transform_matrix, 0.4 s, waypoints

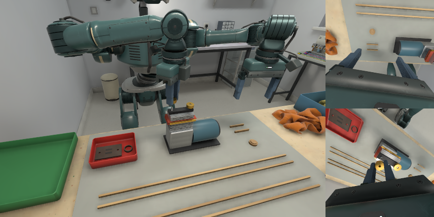R 461 22 1028, -1 1 -100, -70 72 2, 23. L 478 309 1016, 0 0 -100, -17 -99 0, 100. Base. Camera 869 -106 1279, -81 19 -56, 23 97 0
right matrix: -0.715 -0.699 -0.013 0.461 -0.699 0.715 0.010 0.022 0.002 0.016 -1.000 1.028; gripper: 0.023
left matrix: 0.985 -0.172 -0.002 0.478 -0.172 -0.985 0.000 0.309 -0.002 0.000 -1.000 1.016; gripper: 0.100
base: 0.000 0.000 0.000

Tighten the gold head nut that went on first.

right matrix: -0.701 -0.713 -0.010 0.460 -0.713 0.701 0.016 0.031 -0.005 0.018 -1.000 1.028; gripper: 0.014
left matrix: 0.990 -0.140 -0.003 0.480 -0.140 -0.990 0.000 0.318 -0.003 0.000 -1.000 1.013
